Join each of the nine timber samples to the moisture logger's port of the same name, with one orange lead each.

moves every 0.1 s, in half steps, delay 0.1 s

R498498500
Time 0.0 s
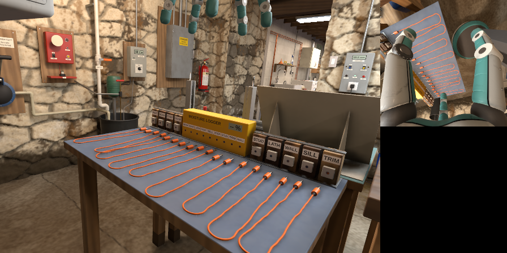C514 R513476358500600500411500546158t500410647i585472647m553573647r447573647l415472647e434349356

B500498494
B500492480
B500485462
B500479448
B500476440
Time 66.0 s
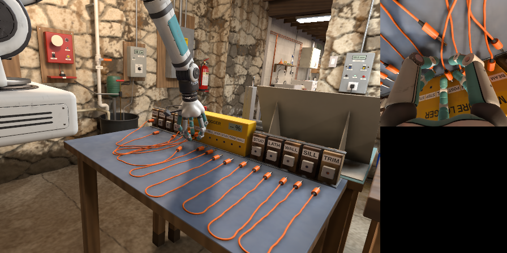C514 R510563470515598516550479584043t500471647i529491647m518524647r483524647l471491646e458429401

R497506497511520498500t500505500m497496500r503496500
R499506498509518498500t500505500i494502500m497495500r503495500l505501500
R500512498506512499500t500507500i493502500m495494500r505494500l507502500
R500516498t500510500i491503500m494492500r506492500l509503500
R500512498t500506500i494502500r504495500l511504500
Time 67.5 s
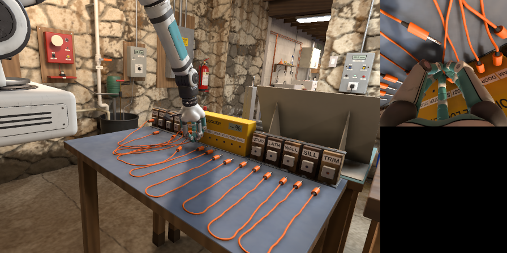C514 R512566471518596520562473574007t500486647i510495645m508506644r491505645l493494643e459432402

R522494522
R523492524
R521494523
R517492516
hold
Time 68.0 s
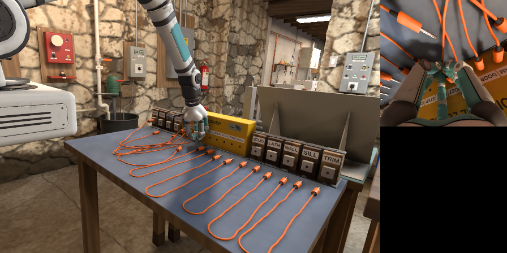C514 R514567474518596519562474574006t500485647i510493646m508504643r491502644l493492643e461434404

Rt500513493
hold
R514492511m492495495r510496494l508507495
R505496503t500506495i495505495m496500498r506502497l501504498
R497498495t500494498i508501499m504511501r498513501l489500501
R496498493t500486499i517498501m509518503r490519503l480497503
R494496492t500486500i518497502m510519503r490519503l480497504
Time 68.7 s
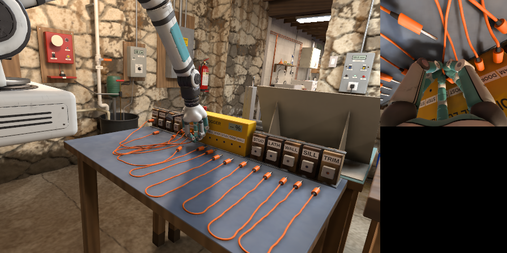C514 R514567474519596520562472574014t500482646i513494645m510508643r489508643l489493643e460434403

R492490490t500487501i514497502m508518503r492518503l486498503
R491482488t500496500i506498500m504510501r497510501
R487472485i502499500m501502500r500503500
R479466483498496500500t500502500m499498500r501499500
R461458493497486495500
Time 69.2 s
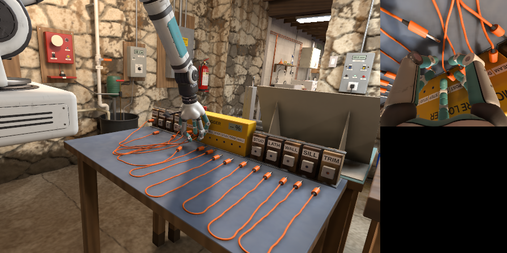C514 R511563471519596521561472574048t500469646i529491646m519527647r481526646l472490647e458430401

R440458509496476493500r501498500
R425470540494464490500r501499500
R417486567493454488500
R415502581493450488500
R424512579493454488500
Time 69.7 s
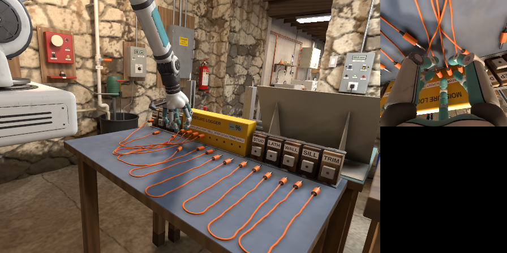C514 R493556481521595522533472590044t500470646i529490646m518525647r482524646l471490647e448424402

R445514561494464490500
R464512539497476495500
R484506517499488498500
hold
hold
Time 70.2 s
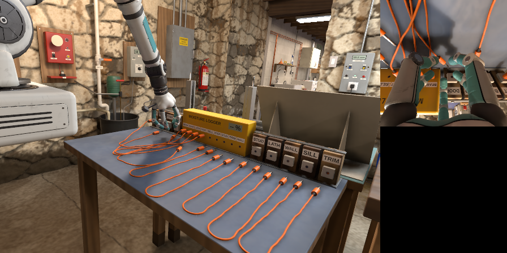C514 R483559493521595522509475597044t500470646i529490646m518525647r482524646l471490647e442429410

hold
R500510498
R502524500
R504538501
R504542501502500500500
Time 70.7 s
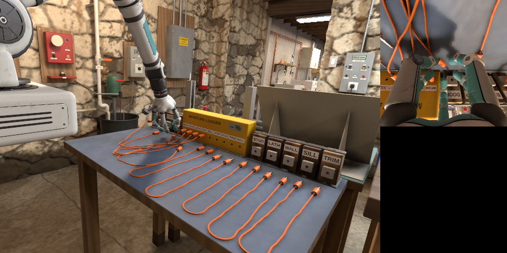C514 R483563494521595522509475596044t500470646i529490646m518525647r482524646l471490647e443431411

R502536499
R500524498
R500516498
R499512498
R496506499
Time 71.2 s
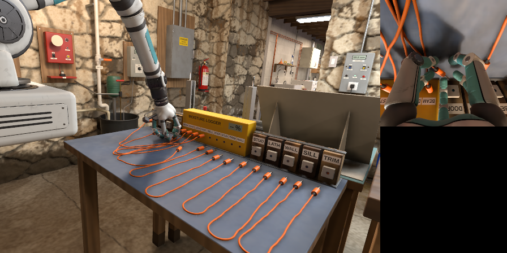C514 R483571494521595523509475596044t500470646i529490646m518525647r482524646l472491646e444436414

R492502500500500502500
R487502503497500503500
R481500504494500507500
R476500507492500508500t500499501
R474502506491500510500
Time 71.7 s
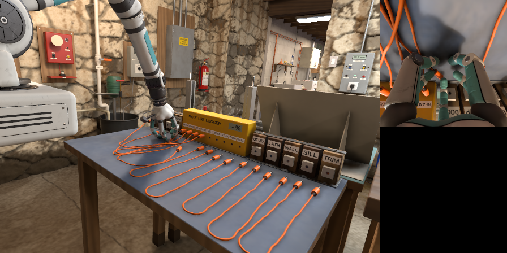C514 R480571495518596520510478597044t500471646i528491646m518525647r482524646l471490647e444438415

R472502506491500510500
R472502504491500510500t500498501
R481500502
Rl501501500
Rt500497501
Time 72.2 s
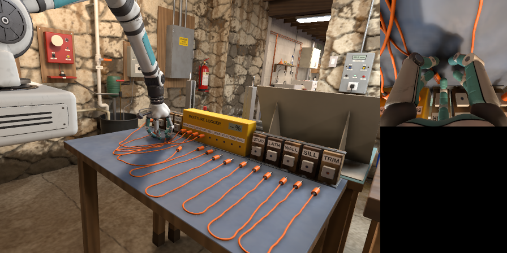C514 R474572496512598513511485598044t500471647i528490646m518525647r482524646l471490647e442440417

R499500498500500500500l502501500
hold
hold
hold
Rl501500499
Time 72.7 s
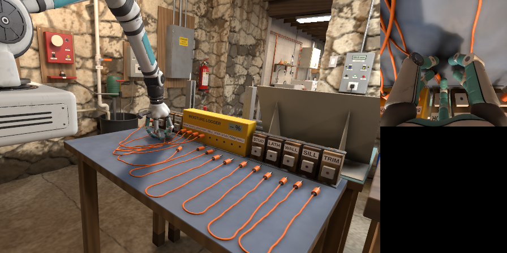C514 R474572497512598513511486598044t500470647i528490646m518525647r483524646l471491647e442440417

R501496496
R501486496
R503476497500498500500t500498500
R507470496498492500500t500501499
R513472497496478501500l499500500
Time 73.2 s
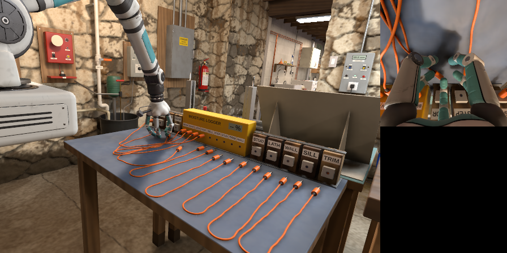C514 R474569496512598513510486599045t500468647i528490646m518525647r483524646l472491646e442439417

R517478498489452502500
R520484501483428502500t500501500
R521488499482418506500
R517490498484418507500
R513490499488432506500
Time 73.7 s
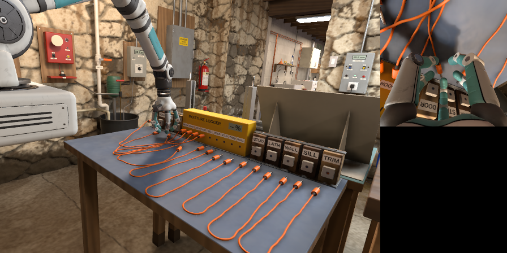C514 R479564496503600505457497590044t500470647i528490646m518525647r483524646l471491646e445441416

R511492498493450504500
R507494497497474503500
hold
hold
R500498498500500500500
hold
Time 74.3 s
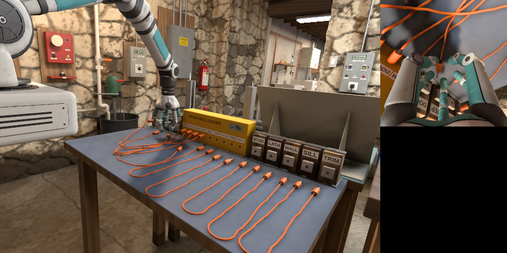C514 R480563496500600501432499573044t500470647i528490646m518525647r483524646l471491646e448444417

R499500496
R499512494500496500500
R500522492500492500500
R500528492500490500500
R499524494500488500500
